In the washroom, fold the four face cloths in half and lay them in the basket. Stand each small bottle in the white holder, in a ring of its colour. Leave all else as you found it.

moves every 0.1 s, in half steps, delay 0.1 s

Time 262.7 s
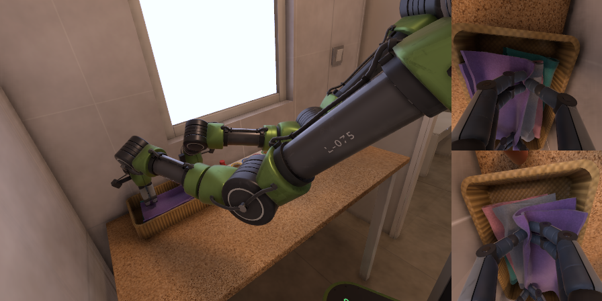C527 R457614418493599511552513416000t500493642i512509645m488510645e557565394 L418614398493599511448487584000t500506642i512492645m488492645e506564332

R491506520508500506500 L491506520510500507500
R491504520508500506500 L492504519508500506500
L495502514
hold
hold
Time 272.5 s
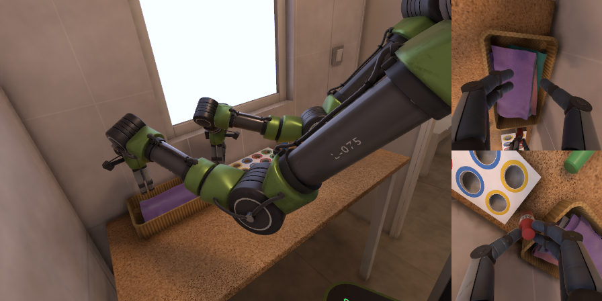C527 R482607435500600500477500403015t500484644i512517646m488516646e562568403 L421595394490598516448481583042t500530645i512471647m488471647e509567329

Rt500505498i500496498m500497499
Rt500503499i500496499
Rt500504499i500495498m500497499
Rt500506498i500494498m500496499
hold
Ri500493498
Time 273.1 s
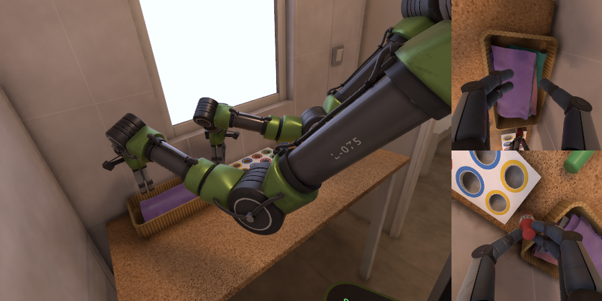C527 R482607435500600500477500403012t500486644i512516646m488514645e562568403 L421595394490598516448481583042t500530645i512471647m488471647e509567329

hold
Rm500496499
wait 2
R503494500t500507498i500493498m500495499 L503494500
R503484500e497482500 L503484500e497482500
R503466500i500492498m500495498e497466500 L503466500e497464500
R503448500t500508497e497450500 L503448500e496450502
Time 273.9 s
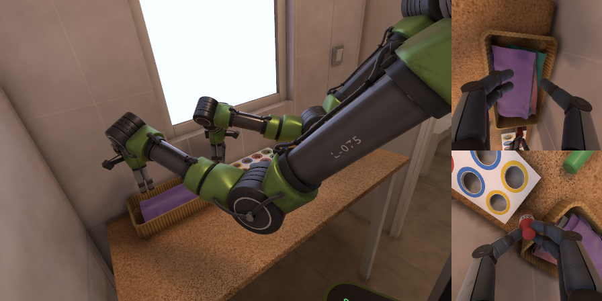C527 R482606435500600500477500403012t500486644i512516646m488514646e562568403 L421593394490598516448481583042t500530645i512471647m488471647e509567329

R503436500e494444501 L503436500e495444504
R503438500e494444501 L503438500e495444504
R502440501e494444501 L502440501e495444504
R502448501i500491497m500494498e496446502 L502448501e496446502
R502448501t500510496i500490496m500493497e497446500 L502448501e496446502
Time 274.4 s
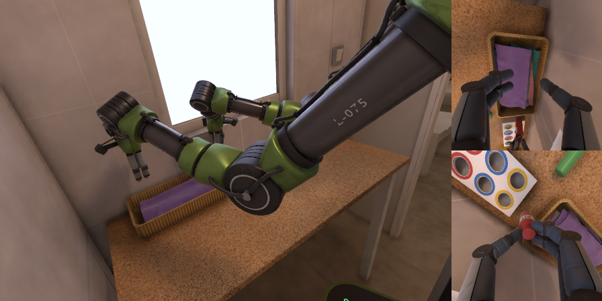C527 R482593435500600500477500403011t500486644i512516646m488514646e561557403 L421581394490598516448481583042t500530645i512471647m488471647e508556329

R503450500e497446500 L503450500e497448500
R503448500e497446500 L503448500e497446500
R503452500m500493498e497446500 L504452498e499448502
R503462500e500448500 L503462500e500450500
R503478500 L503478500
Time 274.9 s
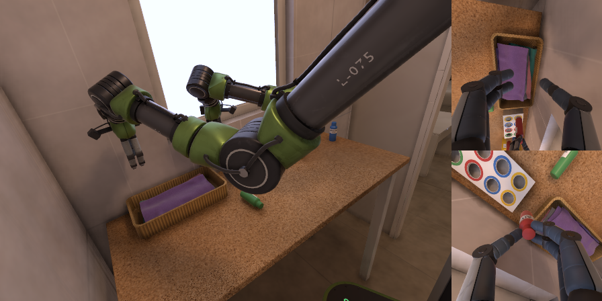C527 R482582435500600500477500403011t500486644i512515646m488513645e561546403 L421570394490598516448481583042t500530645i512471647m488471647e508545329

hold
hold
hold
hold
hold
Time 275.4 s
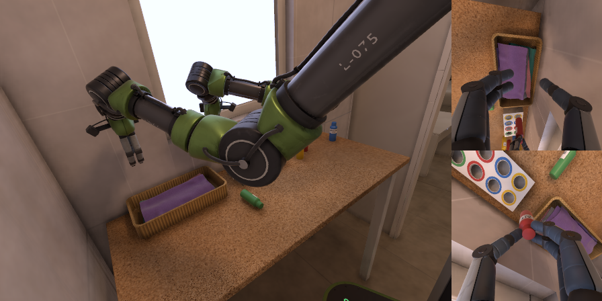C527 R482581435500600500477500403011t500486644i512515646m488513646e562542403 L421569394490598516448481583042t500530645i512471647m488471647e509541329

R516498509
R526498518
R537500528499500502500
R540500530
R545504534498500503500
R546504535
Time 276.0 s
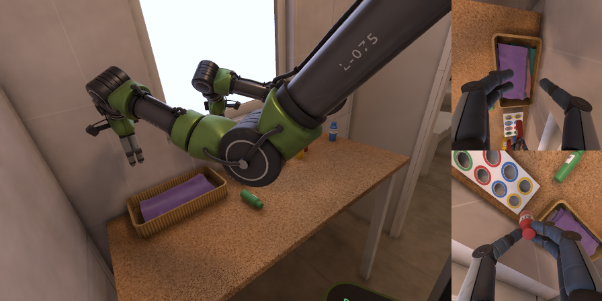C527 R486581439499600499477499403011t500486644i512515646m488513646e566545404 L421569394490598516448481583042t500530645i512471647m488471647e509541329

R550506537498500503500
R551506538
R555510536498500503500
R555510536
R558512536
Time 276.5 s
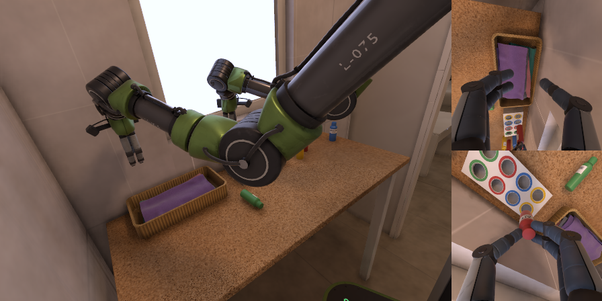C527 R497583447497600498477497403011t500486644i512515646m488513646e574550407 L421568394490598516448481583042t500530645i512471647m488471647e509541329

R558512536
R559514534500500500500
R556514534
R556518532
R550520530
